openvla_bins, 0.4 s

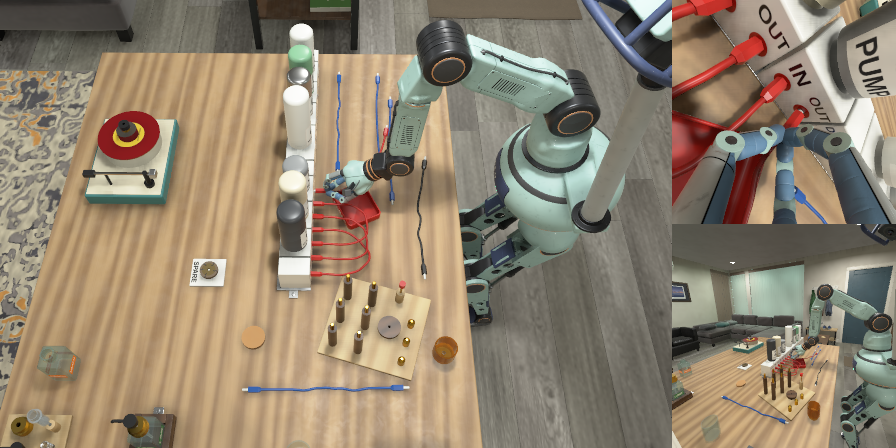R -19 -95 1696, -72 29 63, -27 -95 13, 0, tips 0 -6 145, 3 4 142, -8 6 146. Base. Camera 1469, 0 -50 -87

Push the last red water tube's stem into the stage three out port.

120 128 128 128 128 128 0 128 128 128 128 128 128 128 128 126 128 128 128
